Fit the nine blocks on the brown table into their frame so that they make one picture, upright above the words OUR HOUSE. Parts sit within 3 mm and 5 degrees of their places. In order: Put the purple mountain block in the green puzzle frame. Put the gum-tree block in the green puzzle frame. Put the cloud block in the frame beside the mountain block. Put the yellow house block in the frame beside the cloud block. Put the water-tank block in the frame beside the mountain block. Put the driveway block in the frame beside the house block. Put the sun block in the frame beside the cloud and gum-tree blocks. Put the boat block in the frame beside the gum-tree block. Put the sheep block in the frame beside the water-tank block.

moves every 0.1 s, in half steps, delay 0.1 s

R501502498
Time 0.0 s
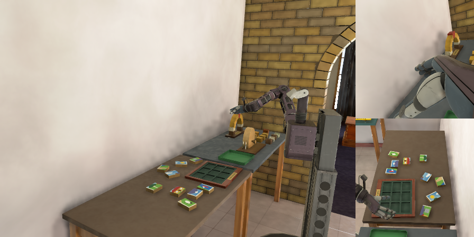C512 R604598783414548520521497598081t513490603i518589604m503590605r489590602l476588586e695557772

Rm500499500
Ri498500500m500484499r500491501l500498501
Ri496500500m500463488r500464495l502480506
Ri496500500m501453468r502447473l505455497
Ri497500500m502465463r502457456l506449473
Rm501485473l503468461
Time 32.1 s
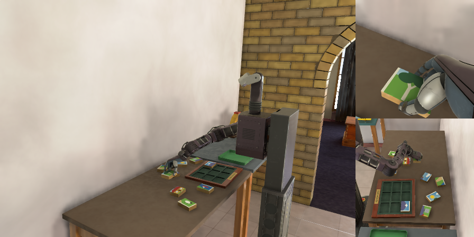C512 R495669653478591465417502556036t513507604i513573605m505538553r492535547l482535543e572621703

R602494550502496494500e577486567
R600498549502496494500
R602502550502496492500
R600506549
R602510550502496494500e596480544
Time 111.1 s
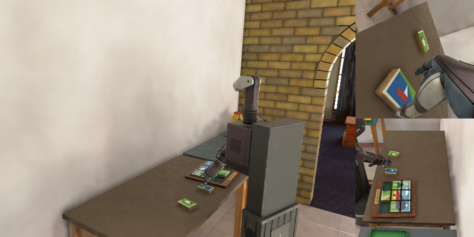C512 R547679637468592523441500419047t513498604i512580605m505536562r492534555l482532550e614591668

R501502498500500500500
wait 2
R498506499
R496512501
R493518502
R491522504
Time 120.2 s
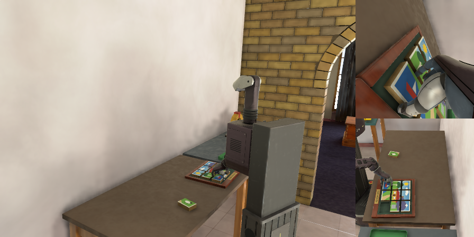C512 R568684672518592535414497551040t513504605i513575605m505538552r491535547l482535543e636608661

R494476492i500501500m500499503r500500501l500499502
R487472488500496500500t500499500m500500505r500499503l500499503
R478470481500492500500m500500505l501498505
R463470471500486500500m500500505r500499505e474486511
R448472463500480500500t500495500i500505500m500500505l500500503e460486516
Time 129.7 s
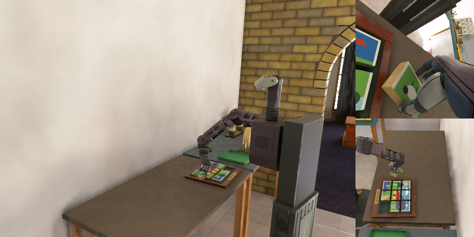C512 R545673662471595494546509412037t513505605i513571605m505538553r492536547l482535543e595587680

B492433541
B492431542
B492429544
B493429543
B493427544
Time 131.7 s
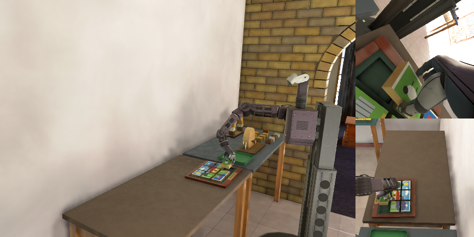C512 R590673710478595480585509448037t513505605i513571605m505538553r492536547l482535543e623587751

B497476515
B497482511
B498489507
B499494504
hold
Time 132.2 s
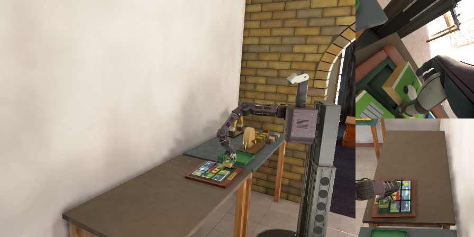C512 R592673713479595479587509452037t513505604i513571605m505538553r492536547l482535543e623587756

hold
hold
hold
R502506501
R504512501
R504518501
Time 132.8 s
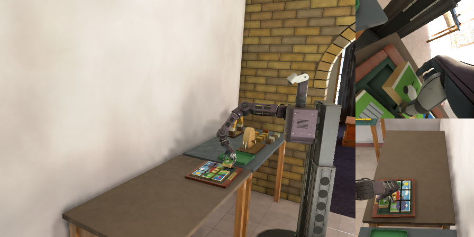C512 R592674713479595479587509452037t513505604i513571605m505538553r492536547l482535543e623588757

R506520502
R506522502500502500500
R506522502e506532516
R504522501e507538519
R502522501
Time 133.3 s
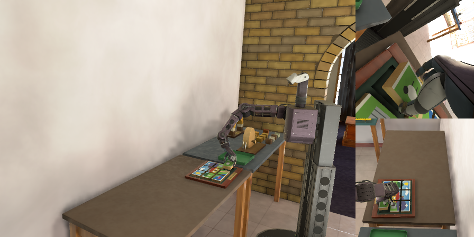C512 R593679714479595479587509451037t513505604i513571605m505538553r492536547l482535543e624594759

R500518500500500500500
R501514498
R503512497e505514505
R505510497e504516507
R502508499497500495500e503522503
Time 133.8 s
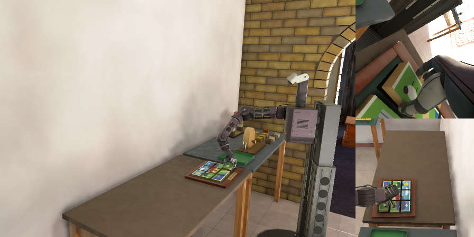C512 R593682714479595479587508451037t513505604i513571605m505538553r492536547l482535543e625598759

R500506500494502492500e502526501
R499508498496502493500
R499510498497500497500
R499510498493500502500
R500508500490500506500
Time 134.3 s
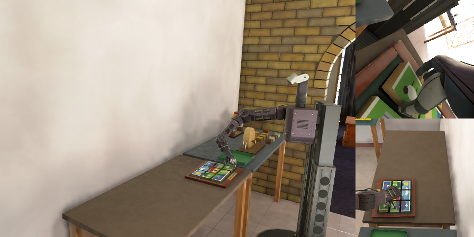C512 R593684714483596476587503450037t513505604i513571605m505538553r492536547l482535543e626603759

R503508503487500509500
R503506505485500508500
R501504502490500506500
hold
R501502498
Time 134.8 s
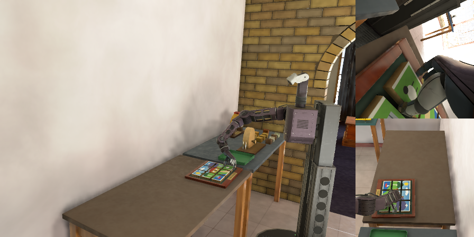C512 R593685714478592467586503450037t513505604i513571605m505538553r492536547l482535543e628605763

hold
hold
R502502501t500507500i500494500
Rt499500500i500499500
Rt500498500i500502500
R500500500t500497500i500503500
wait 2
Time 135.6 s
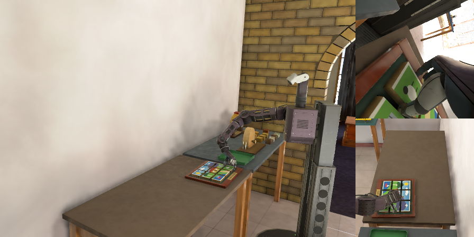C512 R594685715478592467586503450041t513503604i513573605m505538553r492536547l482535543e628605763

R500500500
R500496500t500498500
R501492502
R501488502
R503482505t501498500
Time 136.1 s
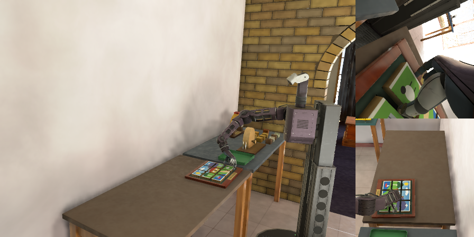C512 R594684715478592467586503450042t512502605i513574605m505538553r492536547l482535543e628603764

R505474504
R505464504t500499500i500501500m500500501r500500501l500500501
R503452503t500502500m500499504l501498502
R500436500m500498506r500498505l500499502
R499422496t500495500i500507500m500499506r500499503l500499505
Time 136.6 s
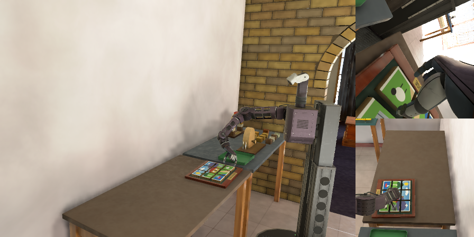C512 R594675716477592467586503450043t513501604i513575605m505537555r492536548l482534544e629595769

R498416491i500508500m500500505l500499504
R498422491r500500502l500500503
R498442491m500500502
R500466494l501500501
R499486496m500500501r500500502
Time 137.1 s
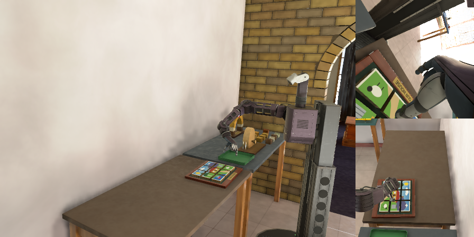C512 R594657715477592467586503450052t513496604i513583605m505537562r492534553l482533549e630585771

hold
Rr500500502l500500501
hold
Rr500499501
hold
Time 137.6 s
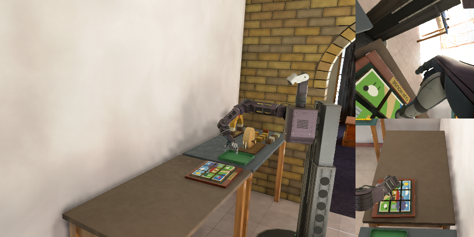C512 R594655714478592467586503450052t513496605i513583605m505537562r492534555l482533550e630584771

hold
hold
hold
hold
hold
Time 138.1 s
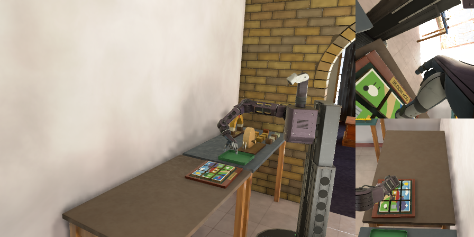C512 R593655714478592467586503450052t513496605i513583605m505537562r492533555l482533550e630584771

done
